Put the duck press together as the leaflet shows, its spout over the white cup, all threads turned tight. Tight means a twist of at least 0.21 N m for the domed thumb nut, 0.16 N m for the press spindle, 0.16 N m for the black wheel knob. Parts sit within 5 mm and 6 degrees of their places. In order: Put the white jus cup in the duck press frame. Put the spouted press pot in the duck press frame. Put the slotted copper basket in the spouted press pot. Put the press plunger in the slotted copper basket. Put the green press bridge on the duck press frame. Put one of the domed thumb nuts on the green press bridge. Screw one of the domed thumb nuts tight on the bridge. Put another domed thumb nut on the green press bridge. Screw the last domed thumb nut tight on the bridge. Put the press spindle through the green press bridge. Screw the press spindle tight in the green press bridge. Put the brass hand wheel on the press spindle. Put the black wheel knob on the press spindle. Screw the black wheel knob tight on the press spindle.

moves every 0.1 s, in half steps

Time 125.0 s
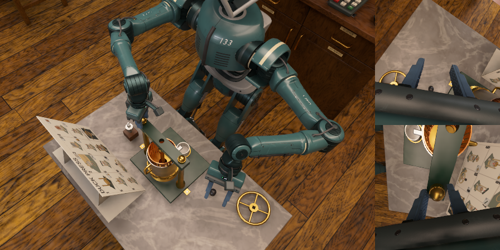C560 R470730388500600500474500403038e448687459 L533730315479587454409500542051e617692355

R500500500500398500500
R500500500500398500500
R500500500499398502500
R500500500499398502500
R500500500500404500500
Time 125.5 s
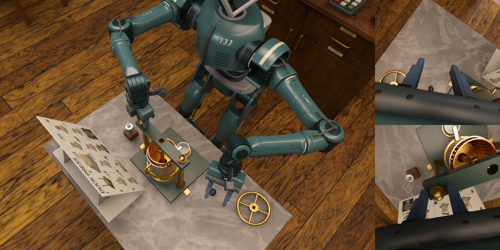C560 R470730388500600500558500419038e448687459 L533730315479587454409500542051e617692355

R500500500500424500500
R500500500500454500486
R500500500500498500500
R500500500500538500500
R500500500500574500500
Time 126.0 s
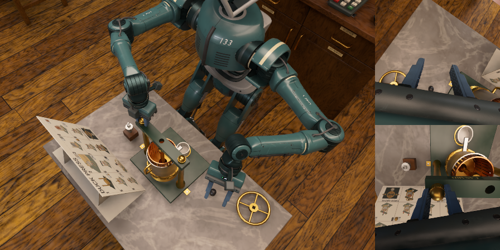C560 R470730388500600500582500443027e448687459 L533730315479587454409500542051e617692355

R500500500500598500500
R500500500502604499495
R500500500501606498500
R500500500500606500500
R499500498500606500500
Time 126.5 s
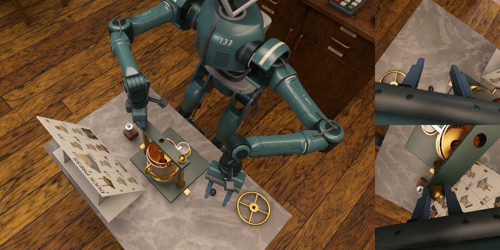C560 R470730388500600500499500400027e448687459 L533730315479587454409500542051e617692355

R499500498500608500500
R499500498500608500500
R499500498500606500500
R499500498499606498500
R499500498498608499500e498508501
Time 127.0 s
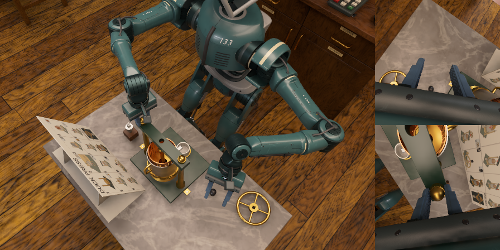C560 R470730388500600500414500448027e448686459 L533730315479586454409500542051e617692355

R499500498500608500500
R499500498500606500500
R499500498500606500500
R498500499500598500500
R498500499500588500500
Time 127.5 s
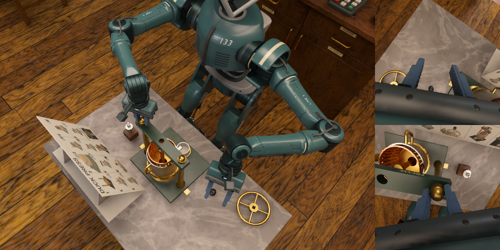C560 R470730388500600500410500544027e448687459 L533730315479586454409500542051e617692355

R498500499500572500500
R500500500500560500500
R500500500500556500500
R500500500500554500500
R500500500499554498500
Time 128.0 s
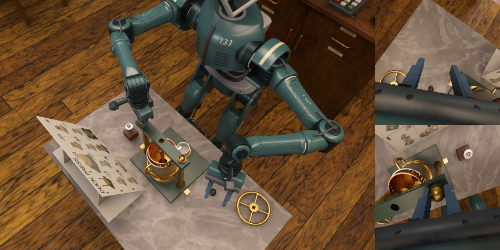C560 R470730388500600500451500587026e448687459 L533730315479586454409500542051e617692355

R500500500499552498500
R500500500500540500500
R502500499500524500500
R502500499500518500500
R502500499500518500500
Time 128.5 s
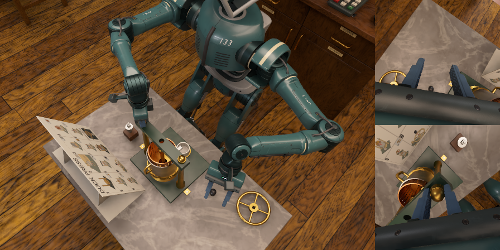C560 R470730388500600500483500598026e448687459 L533730315479586454409500543051e617692355

R502500499500518500500
R502500499500520500500
R502500499500532500500
R502500499500544500500
R502502499500538500500
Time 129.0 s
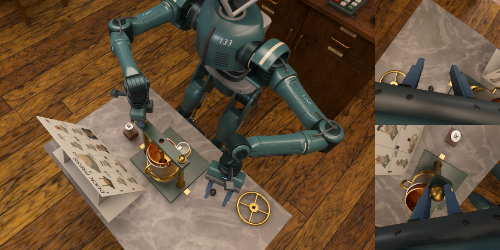C560 R470730388500600500510500599026e448687459 L533730315479586454409500542051e617692355

R501500498499526498500
R501500498499520498500
R501500498500518500500
R501502498500518500500
R501502498500520500500
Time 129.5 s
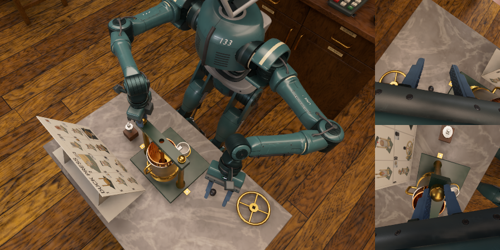C560 R470730388500600500531500595026e448687459 L533730315479586454409500542051e617692355

R501502498500532500500
R501502498498544501500
R501502498498530501500
R501502498499510498500
R500500500500498500500
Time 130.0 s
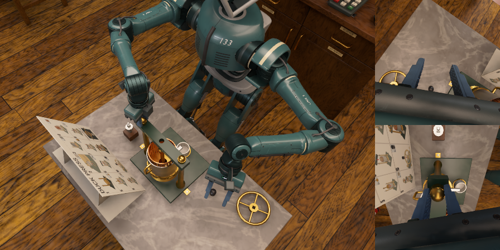C560 R470730388500600500553500585026e448686459 L533730315479586454409500542051e617692355

hold
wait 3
R500500500500498500490
hold
hold
hold
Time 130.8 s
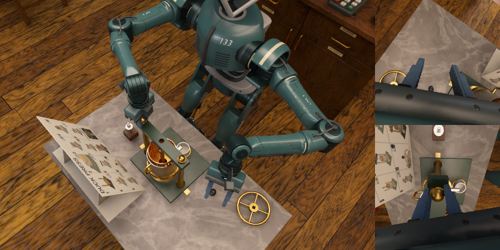C560 R470730388500600500552500585026e448686459 L533730315479587454409500542051e617692355

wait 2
R500500500500502500500
R500500500500512500500
R500500500500524500500
R500500500500528500500
R500500500500526500500
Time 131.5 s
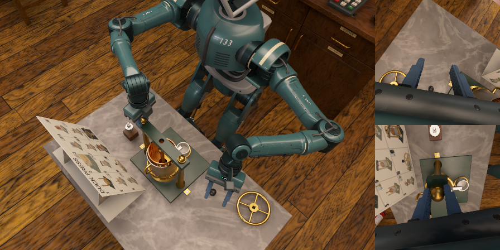C560 R470730388500600500562500578026e448686459 L533730315479587454409500542051e617692355

R500500500500516500500
hold
hold
R500500500500504500517
hold
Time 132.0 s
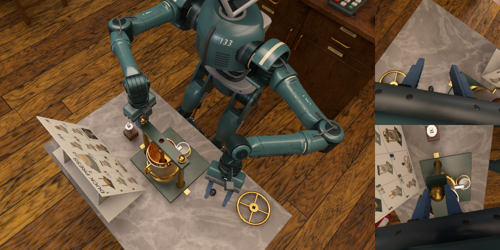C560 R470730388500600500567500574031e448686459 L533730315479587454409500542051e617692355

hold
hold
R500496500 L500498506
R500480500 L496496524500502500500
R500466500 L492492546500506500512
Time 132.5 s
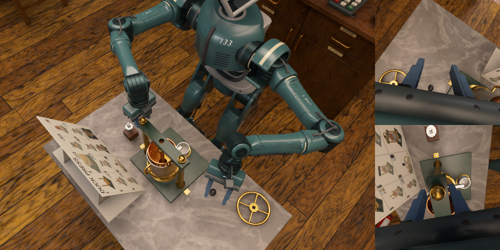C560 R470728388500600500568500573043e448685459 L533729317479587455410500543051e618692356

R497466503498500501500 L488490574500510500500
R484470511497502503508 L483492594500512500500
R462476526495504505500 L475498603500514500500
R442482537491506507500 L467504603500516500500
R428486546486508510500 L458508599500518500500
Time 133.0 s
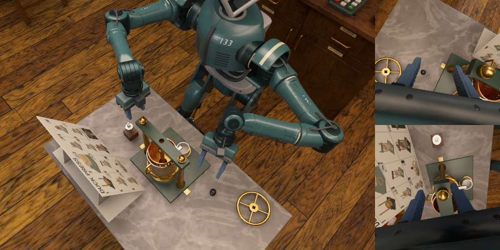C560 R462721393496600496570506571051e444682466 L527728342473586457416501554063e616692355

R419488550483510513500 L448512596500520500500e446492480
R415492553483512513500 L441516592500520500500e429496477
R416498555482512516500 L433516588502522501500e417500480
R418508555482512516500 L430520584502522501500
R423518557482512516500 L429522580500522500500
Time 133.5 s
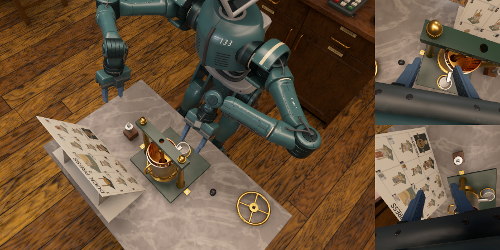C560 R442719407482597482574526562051e432683491 L513732365465586462426500568063e595692349

R430530561482512516500 L429526578500524500500
R439538565482512516500 L429530578500524500500
R449536569485510513500 L431534578501522502500
R457532566488508510500 L431538580501522502500e407516516
R469522551491504507500 L434540575501522502500e413514523
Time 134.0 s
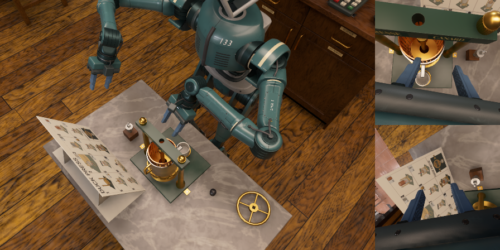C560 R423729426466588468575546547051e430691517 L492741389457586471444500583063e568696351

R481514535497502503500 L433544571500522500500
R492508517501502502500 L430548568500520500500
R497502503 L428550560501520502500
R500500500500500500500 L421554552501518502500
L418554540499516502500
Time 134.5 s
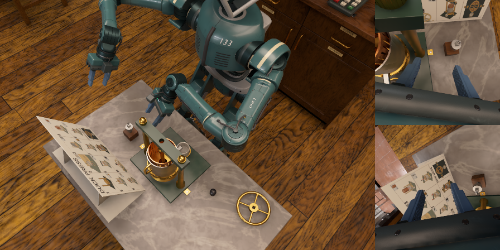C560 R421731431464587467575548546051e431692523 L472755407453586480461500592063e546704361

L415554528499514502500
L419548515500512500500
L436536502500510500500
L458522497e483504515
L480510495501502502500
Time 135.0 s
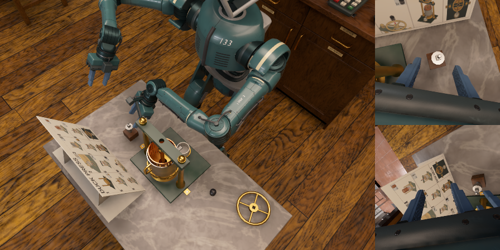C560 R421730431464587467575548546051e431692523 L453766412451585484470501596063e535710370

hold
hold
hold
L496510501500486500500
L492524500500474500500
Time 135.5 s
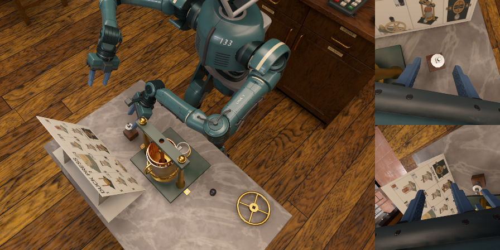C560 R421730431464587467575548546051e431692523 L452767411451585482467501594063e534710371

L487538499501472502500
L485546498501474502500
L484548494500484500500
L486542494500494500466
L492528494
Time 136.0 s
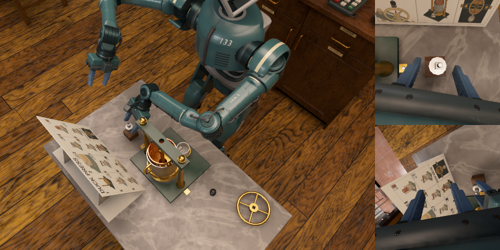C560 R421730431464587467575548546051e431692523 L448779410454585473450500587058e530718378

L497514497
hold
hold
hold
L498480501
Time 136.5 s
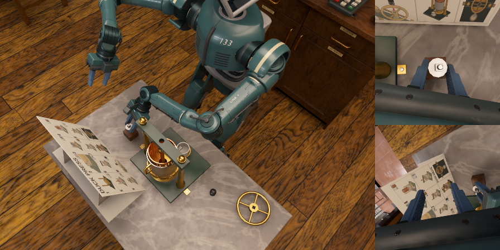C560 R421730431464587467575548546051e431692523 L448781410454585474450500587034e530719379

L500460500500500500493
L502446499500500500504
L508440500
L523432500
L540424501e518456468
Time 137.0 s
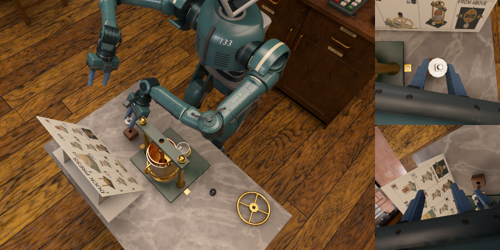C560 R421731431464587467575548546051e431692523 L450766410454585474450500587034e531712375

L553418497
L560416493
L564416490
L564418484
L564422476
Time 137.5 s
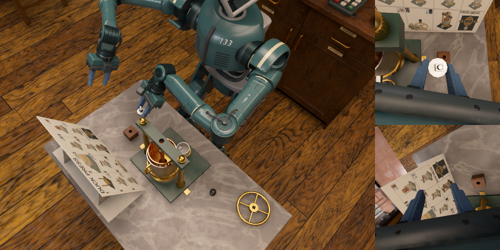C560 R421731431464587467575548546051e431692523 L465746408454585474450500587034e540700364

L562422468
L559424458
L557428451
L553428443
L549428438
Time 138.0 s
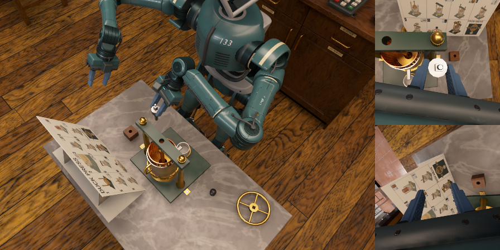C560 R421731431464587467575548546051e431692523 L482723395454585474450500587034e557690355

L542430434e574468477
L533438434e568474483
L524450445e551482490
L514466461498498501500
L507482479
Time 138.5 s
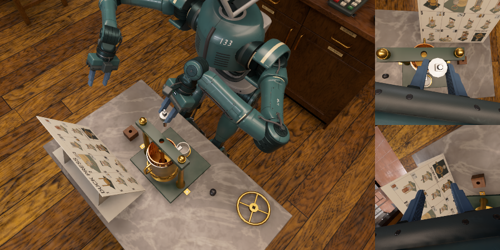C560 R421730431464587467575548546051e431692523 L490709380455585474450500586034e572685351

hold
hold
hold
L496504485
L491510467
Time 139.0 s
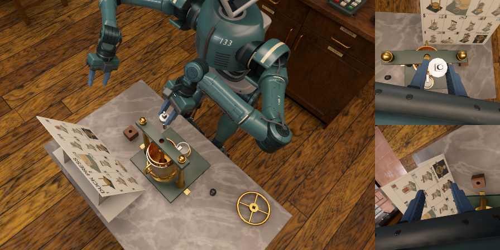C560 R421730431464587467575548546051e431692523 L490709377455585473449500586034e573685351

L487514454
L484518452
L489522468
L496526487
L501528498
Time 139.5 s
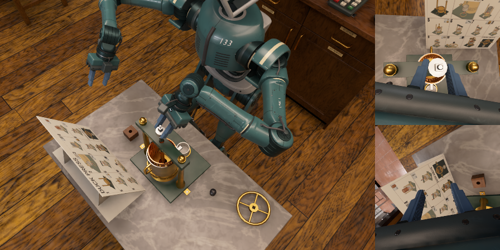C560 R421730431464587467575548546051e431692523 L487715368455585473449500586034e576689350

L502526499
L500534500
L500542500500498500500
L501538502
L501524502
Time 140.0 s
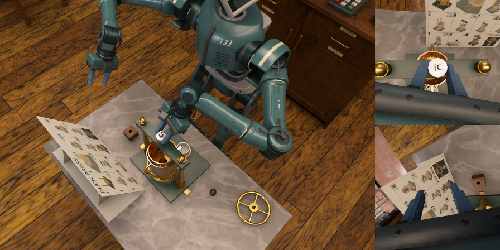C560 R421730431464587467575548546051e431692523 L487725369455585473449500586034e577694349

L500512500
hold
hold
L500500500
hold
hold
hold
L500498500
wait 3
L500498500500500500517
L500500500
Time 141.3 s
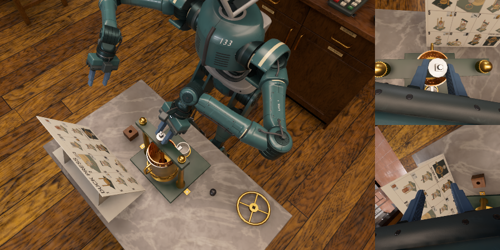C560 R421730431464587467575548546051e431692523 L487726369455585473449500586034e577695349

hold
hold
hold
L500502500509488489500
L502504499523466471500
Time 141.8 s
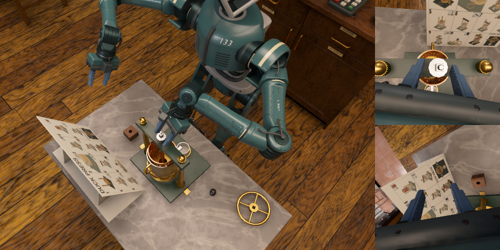C560 R421730431464587467575548546051e431692523 L487726369459587474446500584051e575694350

L502504499535448461500
Re502500499 L501502502543436461500e430474518
L503500503541426470500e449464517
L503498503536416479500e474462512
R500500500 L501498502524410491500
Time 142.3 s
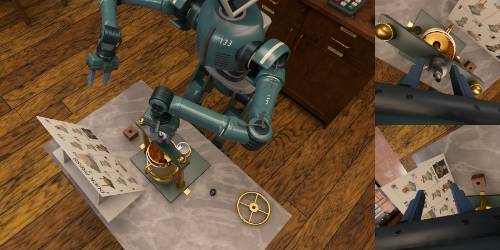C560 R421731431464587467575548546051e431693523 L488726369499600496406500533051e560686354

L498498501510408497500
L500502500502404499500
L500502500500404500500
L500500500500410500500
L499500498500420500500
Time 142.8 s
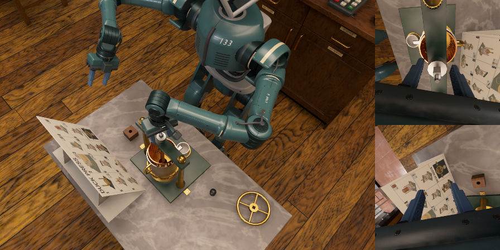C560 R421730431464587467575548546051e431693523 L488726369501600500415501448051e559685354

L499500498500446500500
L500500500500478500500
hold
hold
L500500500500502500480
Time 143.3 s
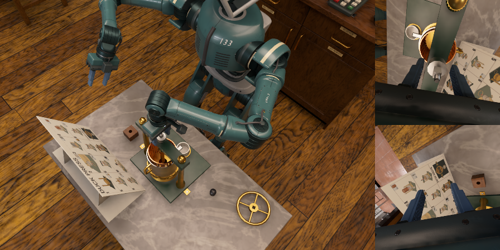C560 R421730431464587467575548546051e431693523 L487726369501600500430501428051e559685354

L500498500500512500500
L502498501500524500500
L501498502500538500500
L500498500500550500500
L500498500498572501500
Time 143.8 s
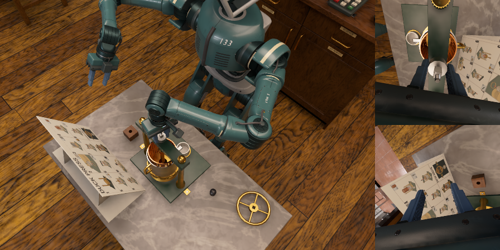C560 R421730431464587467575548546051e431693523 L488726369501600500413501450034e559686354

L500498500498594501495
L500498500500602500500
L500498500500604500500
L500498500500606500500
L500498500500604500500
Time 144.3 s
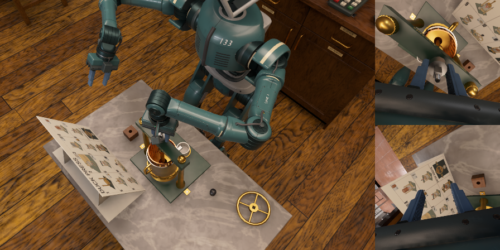C560 R421730431464587467575548546051e431693523 L488726369501600500409501542034e559687354

L498498501500604500500
L498498501500606500500
L498498501500604500500
L498498501500604500500
L498500501500606500500
